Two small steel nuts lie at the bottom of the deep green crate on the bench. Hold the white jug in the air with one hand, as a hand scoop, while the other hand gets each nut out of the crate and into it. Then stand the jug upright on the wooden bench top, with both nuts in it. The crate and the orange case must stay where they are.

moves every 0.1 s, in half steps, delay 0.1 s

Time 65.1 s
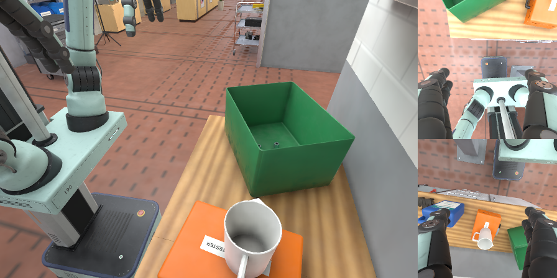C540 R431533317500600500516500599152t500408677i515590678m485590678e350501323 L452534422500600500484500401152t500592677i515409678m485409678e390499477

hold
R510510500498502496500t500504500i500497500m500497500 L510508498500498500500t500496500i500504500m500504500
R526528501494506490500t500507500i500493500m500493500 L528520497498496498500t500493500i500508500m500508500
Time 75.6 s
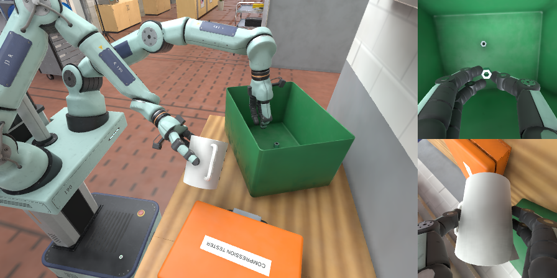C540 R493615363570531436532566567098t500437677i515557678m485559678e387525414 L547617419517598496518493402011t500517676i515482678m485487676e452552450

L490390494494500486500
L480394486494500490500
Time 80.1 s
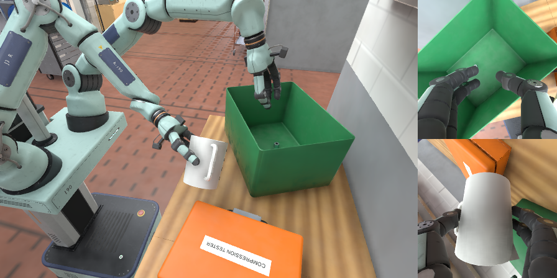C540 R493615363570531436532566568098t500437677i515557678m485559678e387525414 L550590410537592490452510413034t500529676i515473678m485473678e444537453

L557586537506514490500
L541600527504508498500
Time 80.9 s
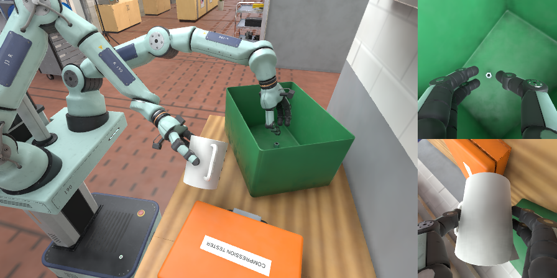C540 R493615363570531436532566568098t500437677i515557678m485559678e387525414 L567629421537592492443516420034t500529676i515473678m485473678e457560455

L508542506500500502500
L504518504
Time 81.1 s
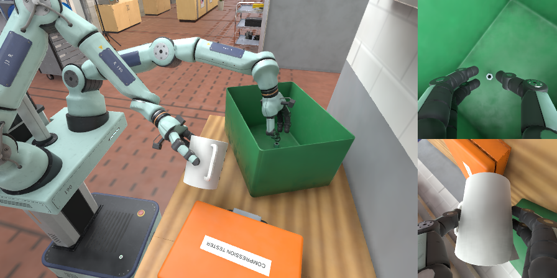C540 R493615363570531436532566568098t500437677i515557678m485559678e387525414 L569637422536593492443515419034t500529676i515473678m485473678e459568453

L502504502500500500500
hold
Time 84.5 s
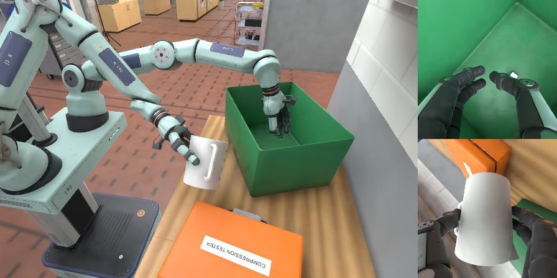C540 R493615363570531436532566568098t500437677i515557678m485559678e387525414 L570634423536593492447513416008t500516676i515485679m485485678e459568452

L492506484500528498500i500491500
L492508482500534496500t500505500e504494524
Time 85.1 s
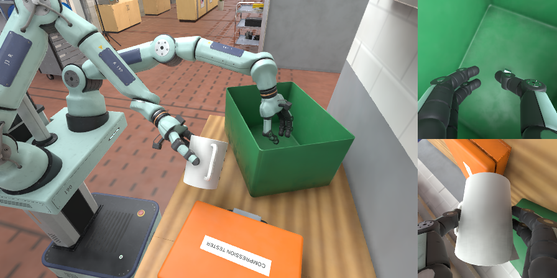C540 R493615363570531436532566568098t500437677i515557678m485559678e387525414 L567636417534592482425516436031t500527677i515474678m485475678e459566457

L490508482500536496500
L490508482500536496500
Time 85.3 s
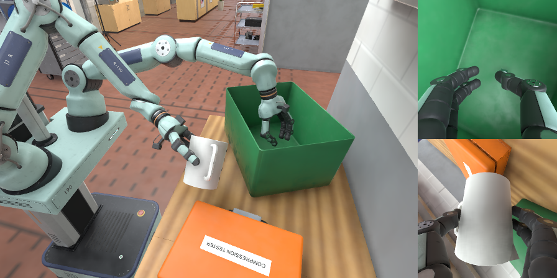C540 R493615363570531436532566568098t500437677i515557678m485559678e387525414 L566638415532592478417516447031t500527677i515474678m485474678e459567458

L490510480500536498500
L492510478500536498500
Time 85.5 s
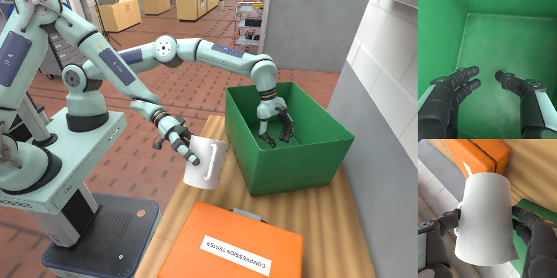C540 R493615363570531436532566568098t500437677i515557678m485559678e387525414 L565638413531591474411518458031t500527677i515474678m485474678e460568459

L494508480500534498500
L492506482500530498500
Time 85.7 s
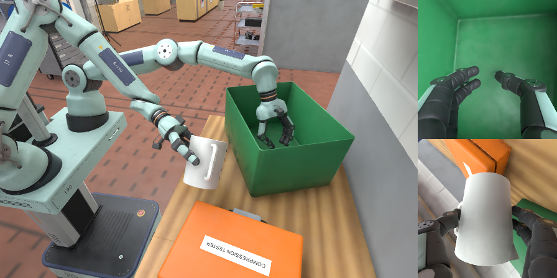C540 R493615363570531436532566568098t500437677i515557678m485559678e387525414 L564640411527591470406518470031t500527677i515474678m485474678e461571458

L494506486500524498500
L496504490500516498500
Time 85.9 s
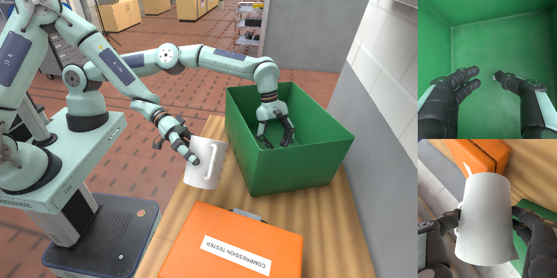C540 R493615363570531436532566568098t500437677i515557678m485559678e387525414 L564640409525591467404519481031t500527677i515474678m485474678e461574457

hold
hold
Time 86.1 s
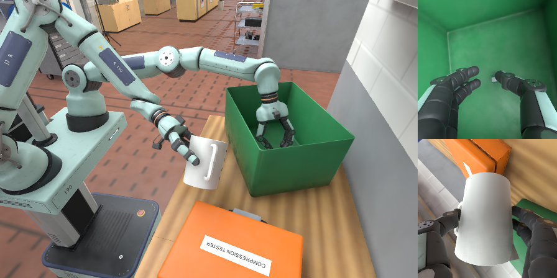C540 R493615363570531436532566568098t500437677i515557678m485559678e387525414 L563641407523591466403520487031t500527677i515474678m485474678e462576456

hold
L494506500502506500500
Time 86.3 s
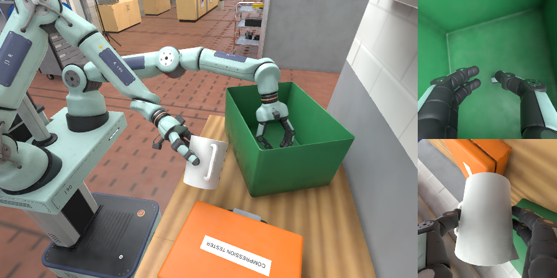C540 R493615363570531436532566568098t500437677i515557678m485559678e387525414 L563641407523591465403520488031t500527677i515474678m485474678e462576456

L490512500504514500500
L486516500506518500500
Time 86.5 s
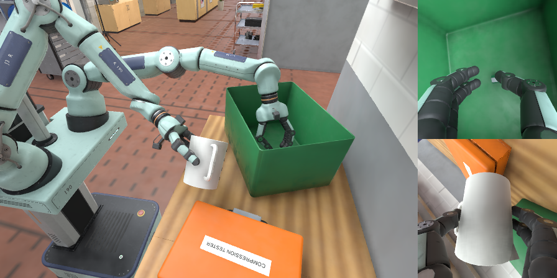C540 R493615363570531436532566568098t500437677i515557678m485559678e387525414 L563641407523591466403520489031t500527677i515474678m485474678e462576456

L486520500506520500500
L490522500504516500500
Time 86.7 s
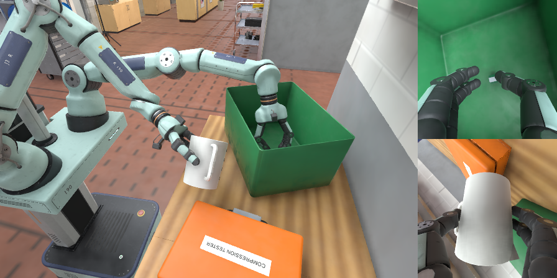C540 R493615363570531436532566568098t500437677i515557678m485559678e387525414 L561643407520592466402520496031t500527677i515474678m485474678e462577455

L494528500t500498500i500503500m500502500
L496530500502504500500t500494500i500506500m500506500
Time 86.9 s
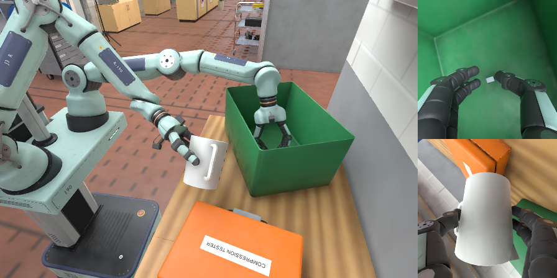C540 R493615363570531436532566568098t500437677i515557678m485559678e387525414 L560645407518592466402520503031t500527677i515474678m485474678e462579455

L498528500t500491500i500509500m500509500
L500518502t500495500i500506500m500506500
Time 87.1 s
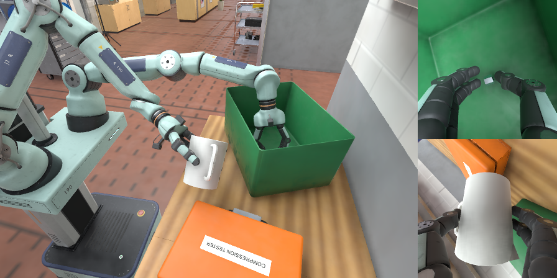C540 R493615363570531436532566568098t500437677i515557678m485559678e387525414 L560648407518593466402520504027t500525677i515476678m485476678e462580455

Lt500495500i500506500m500506500
Lt500499500i500501499m500501499
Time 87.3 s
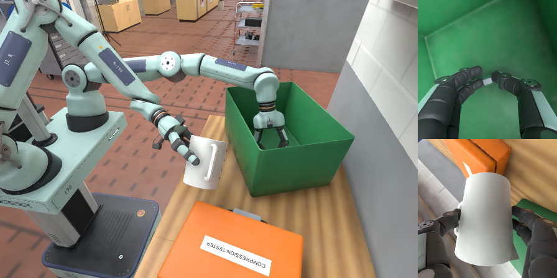C540 R493615363570531436532566568098t500437677i515557678m485559678e387525414 L559650407517593466402520505016t500519676i515481678m485481678e462581455

Lt500497499i500503499m500503499
Lt500495498i500503498m500505498
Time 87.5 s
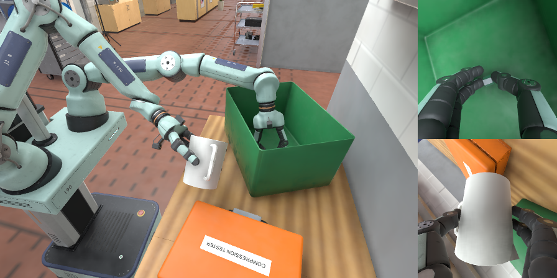C540 R493615363570531436532566568098t500437677i515557678m485559678e387525414 L559650407517593466402520505014t500519676i515483678m485482679e462581455

Lt500496498
Lt500496499i500503499m500506498
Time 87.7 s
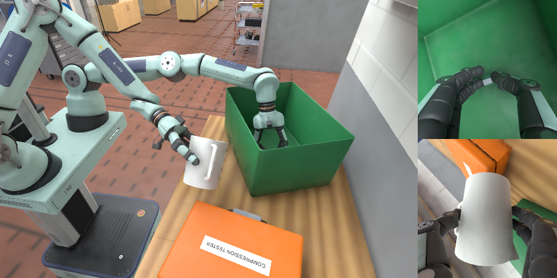C540 R493615363570531436532566568098t500437677i515557678m485559678e387525414 L559650407517593466402520505012t500518676i515484677m485482678e462581455

L502502500
L502498500
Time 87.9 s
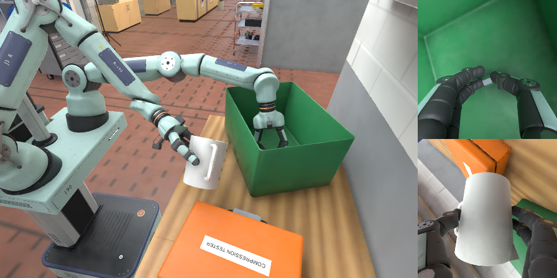C540 R493615363570531436532566568098t500437677i515557678m485559678e387525414 L559650407517593466402520505011t500517675i515486677m485482678e462581455

L500488500
L500464500t500497499
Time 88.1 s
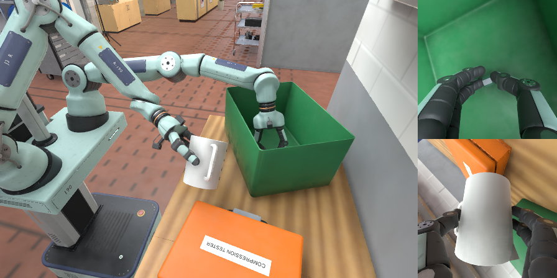C540 R493615363570531436532566568098t500437677i515557678m485559678e387525414 L560650407517593467402520505010t500517676i515487676m485482678e462581455

L500440500t500499500i500498501m500504499
L498432500500498498500
